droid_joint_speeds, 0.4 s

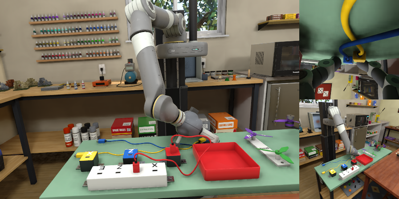R joints 35 84 21 80 0 68 102, 517 31 19, -24 77 -60, -95 -31 -2, 29, tips 0 -27 176, 30 125 157, 0 25 178, -30 124 157. Torso joints 916. Base. Camera 1178 -261 354, -97 8 -23, 10 99 -6

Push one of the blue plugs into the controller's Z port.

[0.00, 0.00, 0.00, 0.00, 0.01, -0.01, 0.00, 0.86, 0.000, 0.010, 0.000, 0.000, 0.000, 0.000, 0.000, -0.010, 0.001, 0.000, 0.000, 0.000, 0.000, 0.000, 0.000, 0.000]
